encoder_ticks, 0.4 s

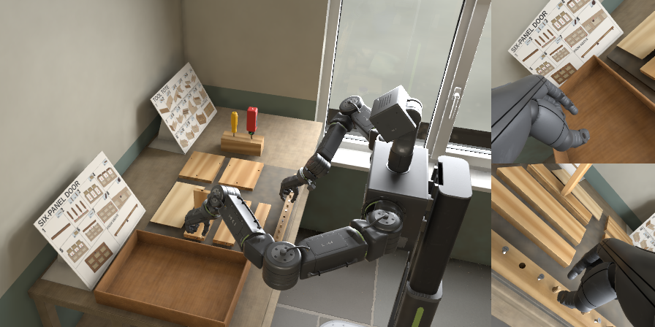R joints 85 66 -116 138 -155 68 -89, 406 -207 901, 0 0 -100, 100 1 0, 11, tips 13 23 105, 13 55 106, 6 37 62, -9 34 55, -18 33 50. L joints 90 46 -88 95 61 -69 53, 617 202 1041, -1 1 -100, -100 0 1, 14, tips 13 -21 104, 13 -58 106, 5 -36 63, -9 -34 56, -18 -33 50. Torso joints 745. Base. Camera 164 1259 2134, 22 -78 -58, -96 -28 2
3019,2798,728,3622,290,2819,1032,11,13,23,105,13,55,106,6,37,62,-9,34,55,-18,33,50,3073,2575,1052,3126,2746,1264,2652,14,13,-21,104,13,-58,106,5,-36,63,-9,-34,56,-18,-33,50,745,0,0,2048

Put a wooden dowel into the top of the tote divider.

3009,2792,726,3615,278,2818,1041,10,13,23,105,12,55,106,6,37,62,-9,34,55,-18,33,49,3073,2575,1052,3126,2746,1264,2652,13,13,-21,104,13,-58,106,5,-36,63,-9,-34,55,-18,-33,50,745,0,0,2048
